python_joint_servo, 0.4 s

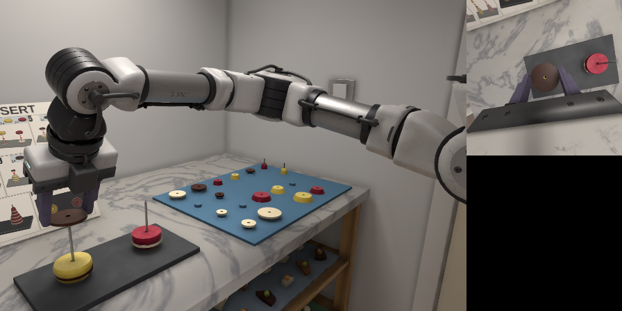R joints 3 99 -85 97 -106 94 90, 698 382 131, 43 3 -90, 5 -100 -1, 53. Torso joints 622. Base. Camera 174 530 352, 70 -67 -25, -69 -72 2
arm.servo_j([0.055, 1.725, -1.477, 1.693, -1.851, 1.641, 1.569])
arm.gripper.move(0.053)
torso.move(0.622)
base.move(0.000, 0.000, 0.000)

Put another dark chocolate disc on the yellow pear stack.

arm.servo_j([0.057, 1.678, -1.533, 1.714, -1.903, 1.599, 1.598])
arm.gripper.move(0.051)
